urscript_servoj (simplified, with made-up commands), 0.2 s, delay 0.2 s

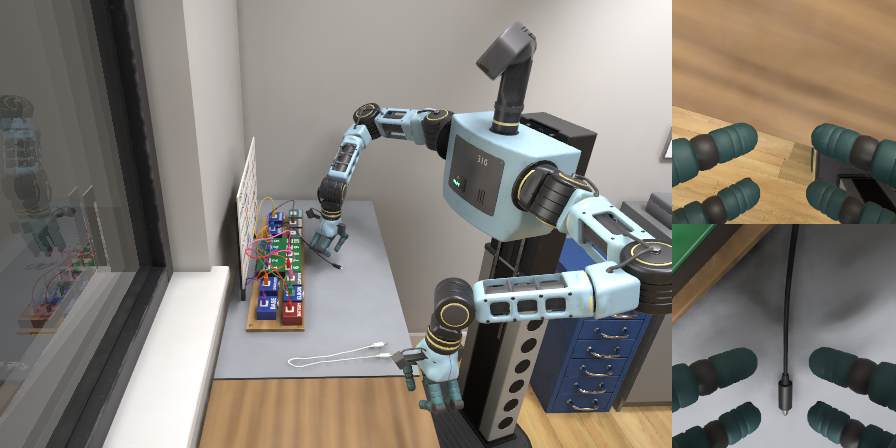R joints 70 73 -101 118 66 -66 -161, 379 -297 36, 5 -1 -100, -84 -54 -3, 26, tips 19 -21 109, 19 21 109, -19 21 109, -19 -21 109. L joints 108 81 -123 112 -97 69 -58, 435 379 135, 12 0 -99, 0 -100 0, 27, tips 19 22 109, 19 -21 109, -19 -22 109, -19 21 109. Torso joints 741. Base. Camera 839 910 854, -33 -81 -48, -93 35 4
right: servoj([1.2152, 1.2666, -1.7600, 2.0592, 1.1547, -1.1457, -2.8163])
right: rq_move(197)
right: set_thumb([0.019, -0.021, 0.109])
right: set_index([0.019, 0.021, 0.109])
right: set_middle([-0.019, 0.021, 0.109])
right: set_ring([-0.019, -0.021, 0.109])
left: servoj([1.8867, 1.4109, -2.1450, 1.9483, -1.6891, 1.2043, -1.0172])
left: rq_move(194)
left: set_thumb([0.019, 0.022, 0.109])
left: set_index([0.019, -0.021, 0.109])
left: set_middle([-0.019, -0.022, 0.109])
left: set_ring([-0.019, 0.021, 0.109])
set_torso([0.741])
set_base([0.000, 0.000, 0.0000])

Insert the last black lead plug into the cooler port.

right: servoj([1.2065, 1.2464, -1.7562, 2.0222, 1.2061, -1.1472, -2.8387])
right: rq_move(196)
right: set_ring([-0.019, -0.022, 0.108])
left: servoj([1.8861, 1.4109, -2.1453, 1.9482, -1.6891, 1.2035, -1.0173])
set_base([0.000, 0.000, 0.0002])
